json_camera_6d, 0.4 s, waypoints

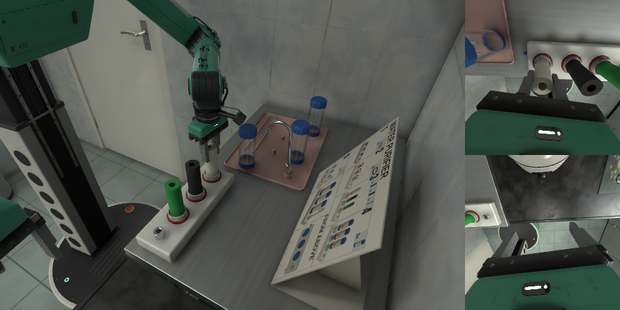R -287 176 363, 1 78 63, -38 59 -72, 110. L -63 -4 799, 0 78 63, -60 51 -62, 37. Base. Camera 1429, -1 -78 -63
{"right": {"position": [-0.287, 0.176, 0.363], "rotation": [0.926, 0.234, -0.297, -0.378, 0.585, -0.718], "gripper": 0.110}, "left": {"position": [-0.063, -0.004, 0.799], "rotation": [0.803, 0.375, -0.462, -0.595, 0.507, -0.623], "gripper": 0.037}, "base": [0.000, 0.000, 0.000]}

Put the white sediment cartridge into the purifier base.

{"right": {"position": [-0.287, 0.176, 0.363], "rotation": [0.926, 0.235, -0.296, -0.378, 0.584, -0.718], "gripper": 0.110}, "left": {"position": [-0.062, -0.001, 0.801], "rotation": [0.803, 0.376, -0.462, -0.595, 0.509, -0.622], "gripper": 0.056}, "base": [0.000, 0.000, 0.000]}
